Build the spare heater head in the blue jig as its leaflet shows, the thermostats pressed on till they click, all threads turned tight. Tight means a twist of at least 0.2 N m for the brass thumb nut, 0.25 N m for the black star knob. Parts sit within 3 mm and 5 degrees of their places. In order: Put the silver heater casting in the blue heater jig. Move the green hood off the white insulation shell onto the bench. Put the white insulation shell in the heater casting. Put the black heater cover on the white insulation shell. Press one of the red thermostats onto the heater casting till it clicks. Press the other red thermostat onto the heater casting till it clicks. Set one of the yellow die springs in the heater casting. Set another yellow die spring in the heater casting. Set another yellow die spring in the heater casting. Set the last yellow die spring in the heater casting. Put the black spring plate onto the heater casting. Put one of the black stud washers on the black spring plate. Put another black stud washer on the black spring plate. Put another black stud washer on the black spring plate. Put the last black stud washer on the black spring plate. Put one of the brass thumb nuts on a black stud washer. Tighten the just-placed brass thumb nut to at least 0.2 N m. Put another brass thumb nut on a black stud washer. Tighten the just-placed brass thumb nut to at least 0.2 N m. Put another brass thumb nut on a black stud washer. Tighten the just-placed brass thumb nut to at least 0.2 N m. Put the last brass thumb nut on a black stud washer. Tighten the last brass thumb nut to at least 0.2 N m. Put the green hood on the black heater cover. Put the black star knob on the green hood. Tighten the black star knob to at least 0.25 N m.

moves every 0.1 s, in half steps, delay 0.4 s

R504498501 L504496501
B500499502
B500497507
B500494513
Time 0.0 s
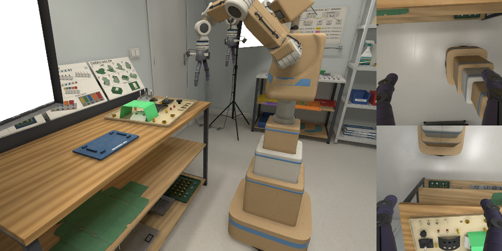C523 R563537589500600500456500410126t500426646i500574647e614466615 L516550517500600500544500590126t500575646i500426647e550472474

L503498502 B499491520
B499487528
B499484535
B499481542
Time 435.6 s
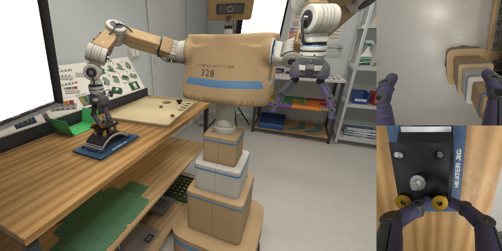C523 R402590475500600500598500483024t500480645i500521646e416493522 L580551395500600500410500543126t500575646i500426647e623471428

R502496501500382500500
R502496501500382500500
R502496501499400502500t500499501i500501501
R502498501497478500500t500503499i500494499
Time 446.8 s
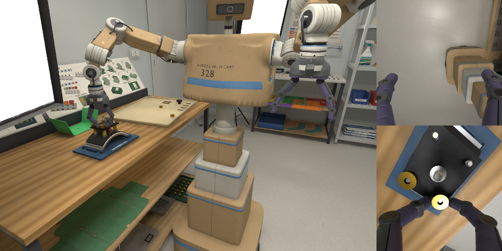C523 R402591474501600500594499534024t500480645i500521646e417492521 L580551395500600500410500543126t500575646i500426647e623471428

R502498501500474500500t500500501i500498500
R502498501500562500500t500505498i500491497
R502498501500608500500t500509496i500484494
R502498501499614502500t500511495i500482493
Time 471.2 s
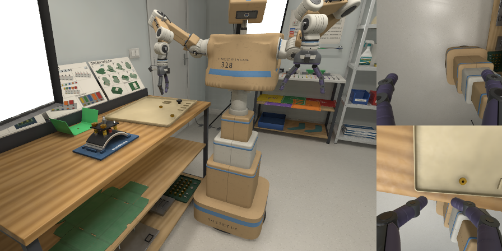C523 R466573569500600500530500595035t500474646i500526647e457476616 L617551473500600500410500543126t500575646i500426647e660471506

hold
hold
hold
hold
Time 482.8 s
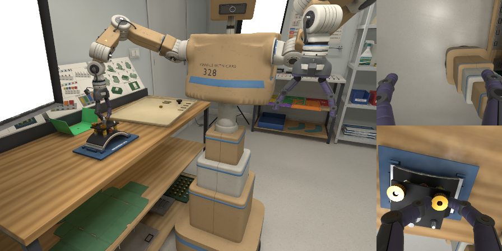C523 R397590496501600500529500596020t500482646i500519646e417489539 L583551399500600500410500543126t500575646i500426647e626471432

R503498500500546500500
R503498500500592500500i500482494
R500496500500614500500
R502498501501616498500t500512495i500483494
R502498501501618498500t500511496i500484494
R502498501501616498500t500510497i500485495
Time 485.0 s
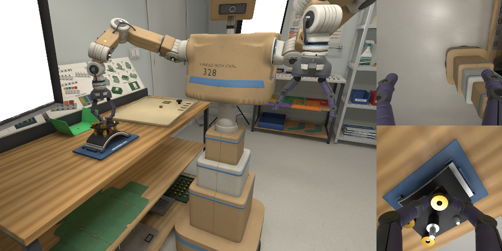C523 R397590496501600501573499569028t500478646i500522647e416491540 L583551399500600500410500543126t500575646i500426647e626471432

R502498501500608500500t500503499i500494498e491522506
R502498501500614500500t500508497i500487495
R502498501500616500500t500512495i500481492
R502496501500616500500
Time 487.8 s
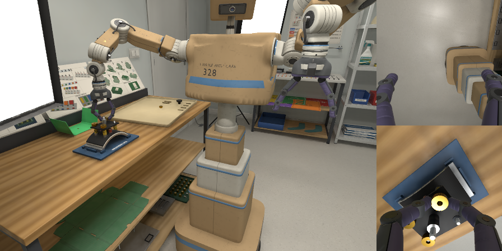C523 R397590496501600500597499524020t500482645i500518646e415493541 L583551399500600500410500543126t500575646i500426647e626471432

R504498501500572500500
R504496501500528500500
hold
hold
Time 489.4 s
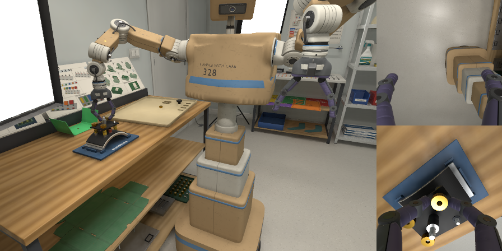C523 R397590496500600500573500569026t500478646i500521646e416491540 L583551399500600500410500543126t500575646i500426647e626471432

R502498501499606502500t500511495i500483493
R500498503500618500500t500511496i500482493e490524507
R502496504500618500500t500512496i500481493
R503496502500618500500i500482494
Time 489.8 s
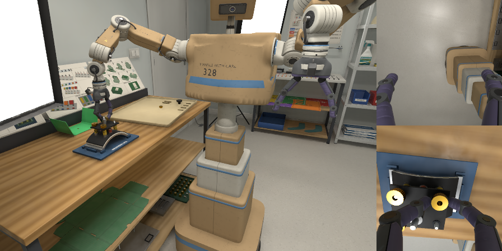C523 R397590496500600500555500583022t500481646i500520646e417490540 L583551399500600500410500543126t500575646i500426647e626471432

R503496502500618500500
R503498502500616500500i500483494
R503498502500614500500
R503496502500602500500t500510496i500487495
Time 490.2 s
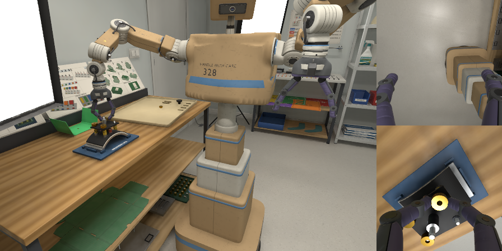C523 R397590496500600500599500514020t500481646i500518646e415494542 L583551399500600500410500543126t500575646i500426647e626471432

R503496502500524500500t500503499i500496499
R504498501500440500500t500499500i500501500e502498491
R504498501500394500500t500497500i500503500
R503496502500384500500
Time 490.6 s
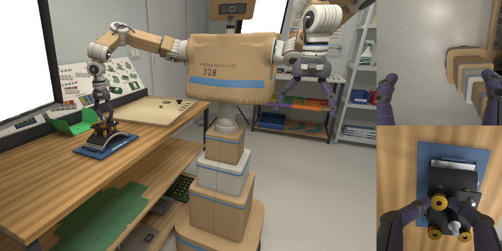C523 R397590496500600500584500446020t500481646i500518646e414496543 L583551399500600500410500543126t500575646i500426647e626471432

R502496501500382500500
R502496501500384500500
R502496501500386500500i500501500
R502496501499384502500e506488489
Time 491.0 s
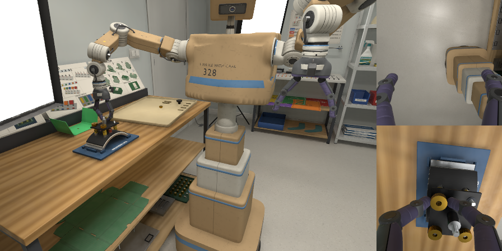C523 R397590497500600500600500493025t500478646i500520646e415495542 L583551399500600500410500543126t500575646i500426647e626471432

R503496502499382502500t500499500
R503496502500400500500t500504500i500496500
R502496501500478500500t500503499i500496499
R502496501500562500500t500503500i500497500
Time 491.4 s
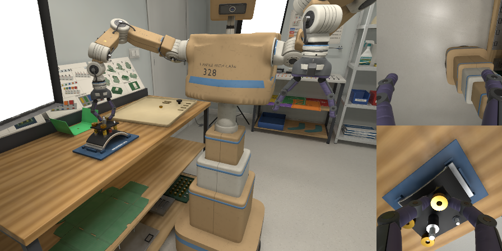C523 R397590497500600500572500570027t500478646i500521646e416491540 L583551399500600500410500543126t500575646i500426647e626471432

R502498501500606500500i500496499
R503498502500614500500t500507498i500488496
R503498500500616500500t500512496i500482493
R502496501500618500500
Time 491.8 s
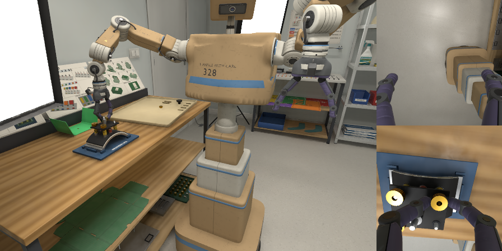C523 R397590497500600500557500582023t500480645i500520646e417490540 L583551399500600500410500543126t500575646i500426647e626471432

R502496501500614500500t500513495i500482493e493520502
R503496502500614500500
R503496502500616500500
R503496502500604500500t500509497i500487496
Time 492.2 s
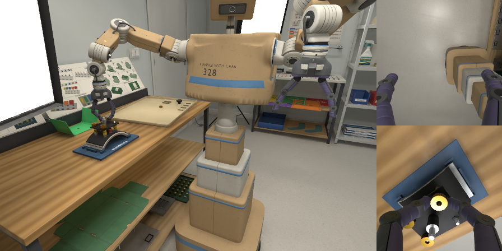C523 R397590496500600500599500514020t500481646i500518646e415493541 L583551399500600500410500543126t500575646i500426647e626471432

R503496502500526500500t500503499i500495499
R505496504500438500500t500499500i500501500
R504496501500392500500t500498500i500502500
R503496500500384500500t500498500e504490488
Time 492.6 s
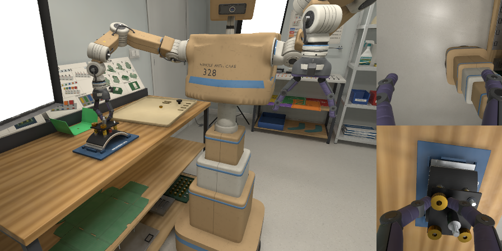C523 R397590496500600500579500439020t500481646i500518646e414497543 L583551399500600500410500543126t500575646i500426647e626471432

R503496500500384500500
R503498502500382500500
R503496502499384502500
R502496501499386502500t500499500i500501500
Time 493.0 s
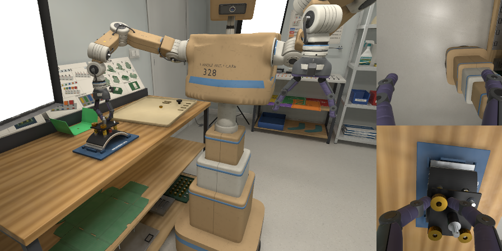C523 R397590496501600500598499483024t500479646i500520646e415495542 L583551399500600500410500543126t500575646i500426647e626471432

R502496501499384502500
R502496501500398500500t500504500i500497500
R503496502500476500500t500504499i500495499
R502496501500562500500t500508498i500488497e493516502
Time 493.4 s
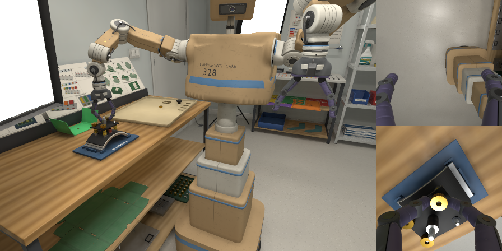C523 R397590497500600500579500561025t500478646i500520646e416491540 L583551399500600500410500543126t500575646i500426647e626471432

R502498501500606500500t500511496i500482493
R502498501500616500500t500511496i500482493
R502496501500618500500t500512496i500481493
R502496501500618500500
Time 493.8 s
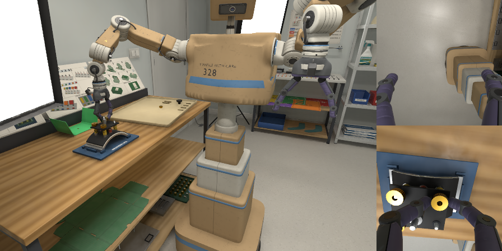C523 R397590496500600500548500588023t500481646i500520646e416490540 L583551399500600500410500543126t500575646i500426647e626471432

R503496502500618500500
R503498502500616500500
R503498502500618500500
R503496502500610500500
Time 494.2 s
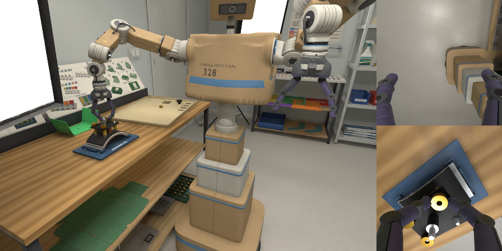C523 R397590496500600500599500514020t500482645i500518646e415494542 L583551399500600500410500543126t500575646i500426647e626471432

R503496502500570500500
hold
R503496502500504500500
hold
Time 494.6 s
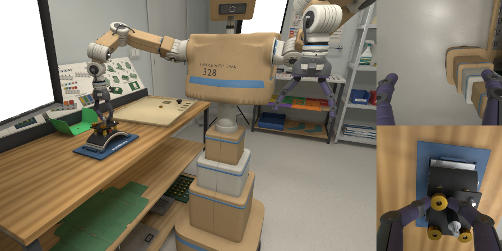C523 R397590496500600500584500445020t500481646i500518646e414496543 L583551399500600500410500543126t500575646i500426647e626471432

R504496501500492500500t500509496i500487495
R504496501500454500500t500503499i500495499e500500493
R503496502500412500500t500499500i500501500
R503496502500388500500t500497500i500503500
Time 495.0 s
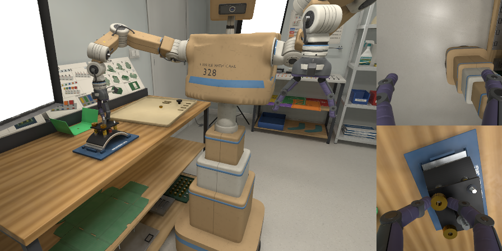C523 R397590496500600500570500429020t500481646i500518646e414497543 L583551399500600500410500543126t500575646i500426647e626471432

R503496502502386501500
R503496502502384501500
R502496501500384500500i500501500
R502496501500382500500i500501500e504490491
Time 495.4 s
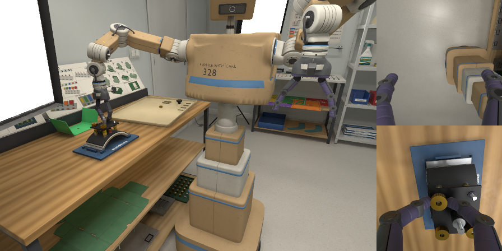C523 R397590497500600500596500473024t500479646i500520646e414495543 L583551399500600500410500543126t500575646i500426647e626471432

R502496501499382502500i500502500
R503498502499386502500
R503496502500400500500t500504500i500496500
R503496502500476500500i500496500
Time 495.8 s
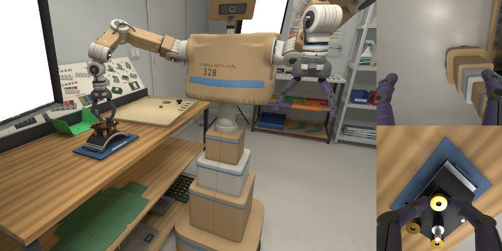C523 R397590497500600501590500544026t500478646i500521646e416492541 L583551399500600500410500543126t500575646i500426647e626471432

R502496501500560500500
R502498501500606500500t500502499i500497499
R503498502500614500500t500507497i500490496
R503498502500616500500t500511495i500483493
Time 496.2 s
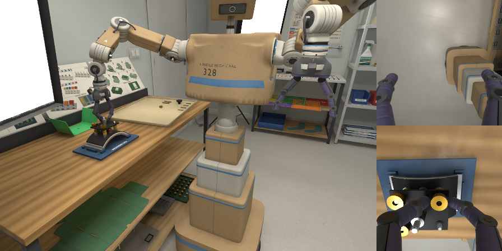C523 R397590497500600500539500592024t500479646i500520646e417490540 L583551399500600500410500543126t500575646i500426647e626471432

R503496502500616500500t500511496
R503496502500616500500t500512496i500484494
R503496502500618500500e493520502
R503496502500618500500
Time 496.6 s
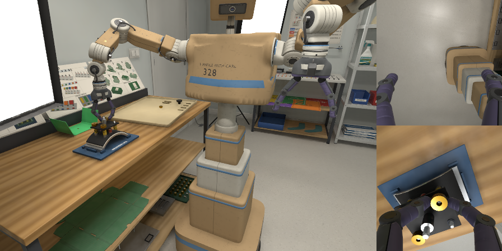C523 R397590497500600500590500544021t500481645i500518646e415493541 L583551399500600500410500543126t500575646i500426647e626471432

R503496502500602500500t500509497i500488496
R503496502500524500500t500503499i500496499
R503496502500440500500t500499500i500501500
R504496501500392500500t500498500i500501500
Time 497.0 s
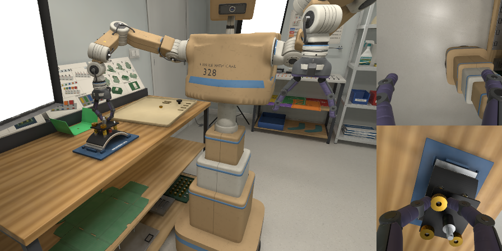C523 R397590497500600500593500462020t500481645i500517645e414496543 L583551399500600500410500543126t500575646i500426647e626471432

R504496501500382500500
R502496501500384500500e504490491
R502496501499384502500
R502496501499382502500
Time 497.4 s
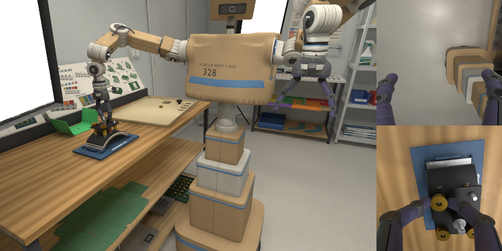C523 R397590497500600501596500472024t500479646i500519646e414495542 L583551399500600500410500543126t500575646i500426647e626471432

R502496501500382500500
R503496502500384500500
R502496501500400500500i500501500
R503496500499474502500t500504499i500493498
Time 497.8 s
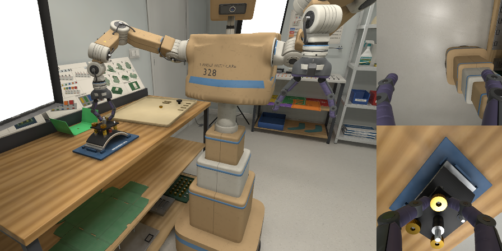C523 R397590497500600500585500552024t500479645i500519646e415493542 L583551399500600500410500543126t500575646i500426647e626471432

R502498501499562502500t500509497i500486495
R503498502500606500500t500512496i500482493
R502496501500616500500i500484494e492522501
R502496501500616500500t500511496i500484494
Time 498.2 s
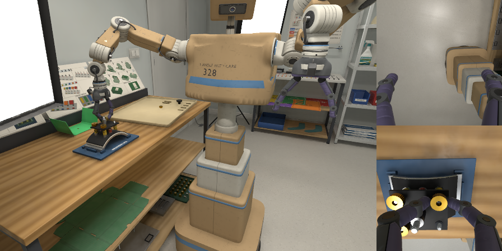C523 R397590497500600500542500591024t500479645i500520646e417490540 L583551399500600500410500543126t500575646i500426647e626471432

R503496502500616500500
R503496502500616500500
R503498502500614500500
R503498502500616500500
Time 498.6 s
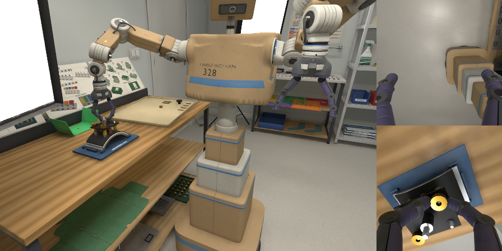C523 R397590497500600500594500534020t500481645i500517645e415494542 L583551399500600500410500543126t500575646i500426647e626471432

R503496502500602500500t500508497i500488496
R503496502500526500500t500503499i500496499
R503496502500440500500t500499500i500501500e500500493
R503496502500394500500t500499500i500501500
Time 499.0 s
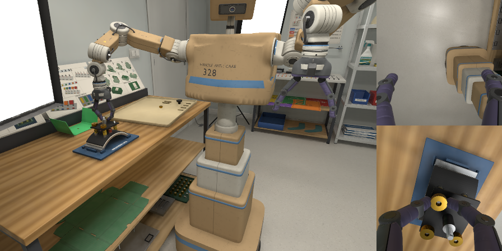C523 R397590497500600500589500454020t500481645i500517645e414496543 L583551399500600500410500543126t500575646i500426647e626471432

R503498502500384500500
R503496500500384500500
R503496500500384500500
R502496501500384500500
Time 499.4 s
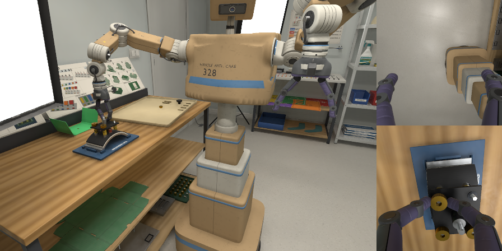C523 R397590497500600500593500462023t500479645i500519646e414496543 L583551399500600500410500543126t500575646i500426647e626471432

R503496502500384500500
R503496502499384502500
R503496502499400502500e505490494
R502496501500476500500t500505499i500492498
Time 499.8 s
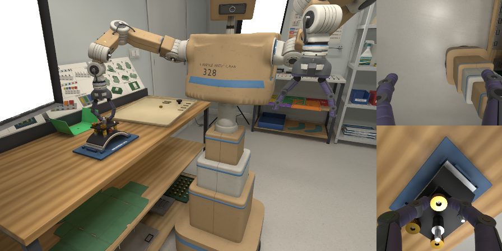C523 R397591497500600501590500543024t500479645i500519646e416492541 L583551399500600500410500543126t500575646i500426647e626471432

R502498501500560500500t500510497i500485495
R502498501500606500500t500511496i500483494
R502496501500616500500t500511496i500483494
R502496501500620500500
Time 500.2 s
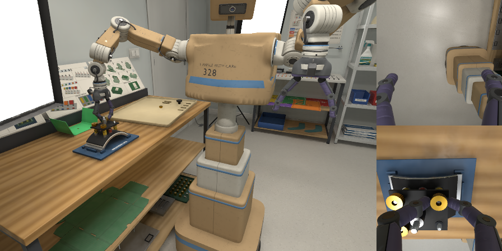C523 R397590497500600500538500592024t500479645i500519646e417490540 L583551399500600500410500543126t500575646i500426647e626471432

R503498502500616500500
R503496502500616500500
R502496504500616500500
R502498504500616500500e494518501
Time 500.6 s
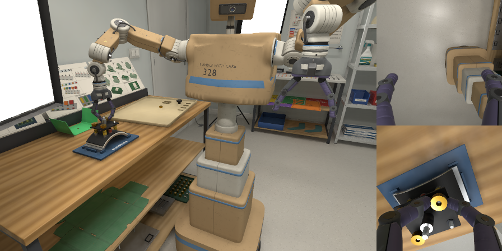C523 R397590497500600500590500543020t500481645i500517645e415493541 L583551399500600500410500543126t500575646i500426647e626471432

R503498502500610500500
R503496502500570500500
hold
hold
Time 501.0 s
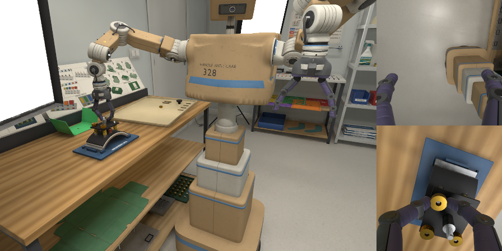C523 R397591496500600500588500453020t500481645i500517645e414496543 L583551399500600500410500543126t500575646i500426647e626471432

hold
R503496502500452500500t500506498i500492497
R503496502500406500500t500501500i500499500
R505496504500384500500t500498500i500502500e503492490
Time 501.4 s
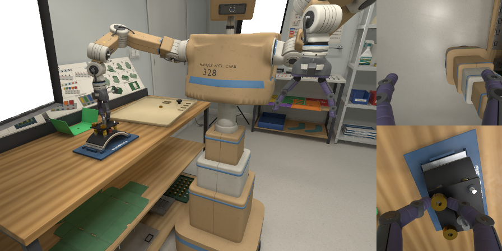C523 R397591496500600500569500428020t500481645i500517645e414497543 L583551399500600500410500543126t500575646i500426647e626471432

R505498504500384500500
R503498502500386500500
R502496501499384502500
R502494501499382502500
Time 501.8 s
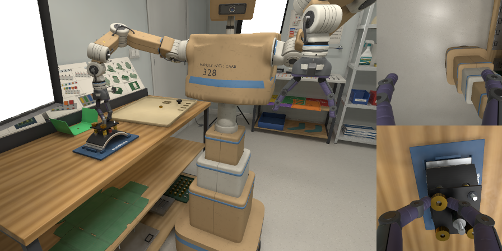C523 R397590497500600500596500473023t500479645i500519646e414496543 L583551399500600500410500543126t500575646i500426647e626471432

R502496501499384502500
R502496501500384500500
R502496501500398500500t500503501i500498501
R502496501500476500500t500500501i500499500
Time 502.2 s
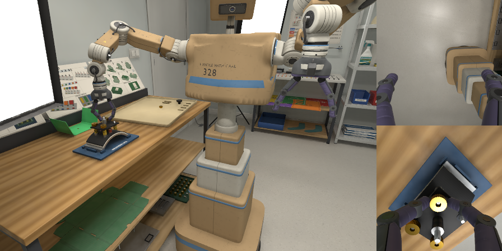C523 R397591497500600500585500553024t500478645i500519646e415493542 L583551399500600500410500543126t500575646i500426647e626471432

R503496502499560502500t500505499i500491498e494516505
R503498502499606502500t500509496i500484494
R503498502500616500500t500511495i500482493
R502496501500618500500t500513495i500482493
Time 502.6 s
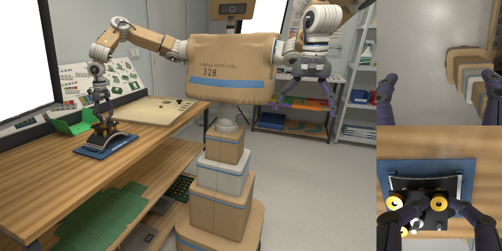C523 R397590497500600500542500591023t500479646i500519646e417490540 L583551399500600500410500543126t500575646i500426647e626471432

R502496501500616500500t500512496
R502496501500618500500
R502496501500618500500
R502496504500618500500
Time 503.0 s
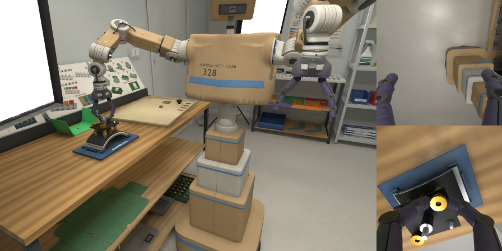C523 R397591497500600500590500544020t500480645i500517646e415494542 L583551399500600500410500543126t500575646i500426647e626471432

R502496504500600500500t500509497i500487495
R502496504500524500500t500503499i500495499e498508496
R503496502500440500500t500499500i500501500
R503496502500394500500t500498500i500501500
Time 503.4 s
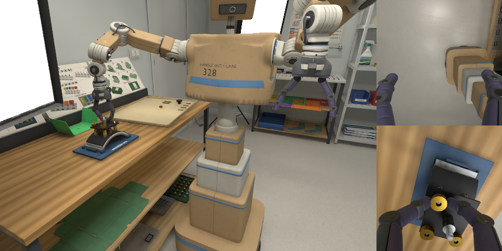C523 R397591497500600500589500454020t500481645i500517646e414496543 L583551399500600500410500543126t500575646i500426647e626471432

R502496501500386500500t500498500
R502496501500384500500
R503496500500384500500
R502496501499382502500t500501500e504490491
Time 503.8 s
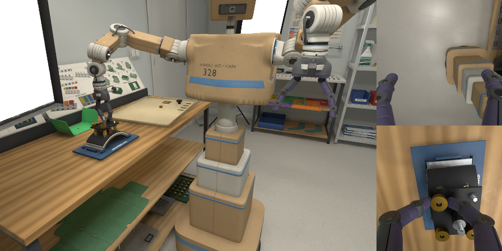C523 R397591497500600500593500463023t500480645i500519646e414496543 L583551399500600500410500543126t500575646i500426647e626471432

R503496502499384502500
R503498502500386500500i500500499
R502496501500398500500t500499500i500501500
R502496501500474500500t500504499i500493498
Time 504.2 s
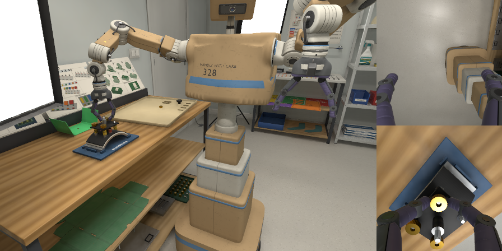C523 R397590497500600500590500544025t500478645i500520646e415493541 L583551399500600500410500543126t500575646i500426647e626471432

R503496502500560500500t500509498i500486496
R503498502500608500500t500512496i500481493
R502498501500616500500i500483494
R502498501500616500500t500512496i500483494
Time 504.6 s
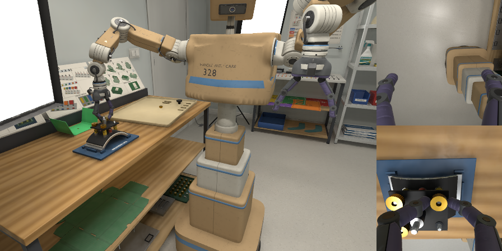C523 R397590497500600500538500593025t500478645i500520646e417490540 L583551399500600500410500543126t500575646i500426647e626471432

R502498501502618501500
R502498501502618501500e493520500
R503498502500616500500
R502498504500616500500
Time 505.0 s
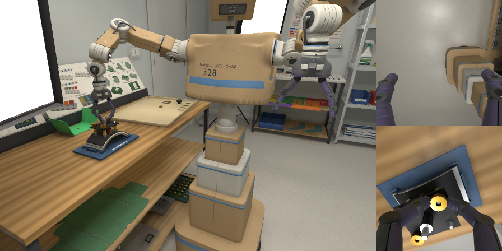C523 R397591497500600500594500535020t500481645i500517645e415493542 L583551399500600500410500543126t500575646i500426647e626471432

R502498504500600500500t500509497i500487495
R503498502500522500500t500503499i500495499
R503498502500440500500t500499500i500501500
R503498502500394500500t500497500i500502500
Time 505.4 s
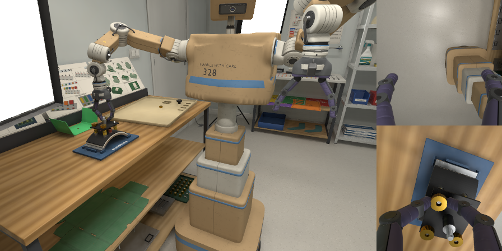C523 R397591497500600500593500462020t500481645i500517646e414497543 L583551399500600500410500543126t500575646i500426647e626471432

R502496501500384500500t500498500e504490491
R502496501500384500500
R502496501499382502500
R502496501499382502500t500501500
